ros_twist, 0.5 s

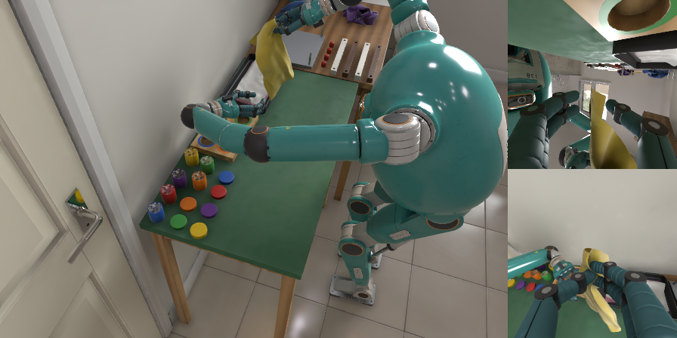R 478 -79 334, 82 22 -53, 21 -97 -7, 0, tips 0 -3 140, 12 4 144, -12 4 146. L 512 1 118, -60 -78 -17, 79 -61 -1, 37, tips 0 28 145, 12 -26 147, -12 -26 146. Base. Camera 181 1010 1009, 21 -62 -76, -94 -33 1

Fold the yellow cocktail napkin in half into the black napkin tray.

right_twist: {linear: {x: 0.000, y: 0.000, z: 0.000}, angular: {x: 0.00, y: 0.00, z: 0.00}}
right_gripper: {position: 0.000}
right_thumb: {thumb_x: 0.000, thumb_y: 0.000, thumb_z: 0.000}
right_index: {index_x: 0.000, index_y: 0.000, index_z: 0.000}
right_middle: {middle_x: 0.000, middle_y: 0.000, middle_z: 0.000}
left_twist: {linear: {x: -0.037, y: -0.052, z: -0.010}, angular: {x: 0.00, y: 0.00, z: 0.00}}
left_gripper: {position: 0.020}
left_thumb: {thumb_x: 0.000, thumb_y: -0.015, thumb_z: -0.002}
left_index: {index_x: 0.000, index_y: 0.013, index_z: -0.002}
left_middle: {middle_x: 0.000, middle_y: 0.013, middle_z: -0.002}
cmd_vel: {linear: {x: 0.000, y: 0.000}, angular: {z: 0.000}}
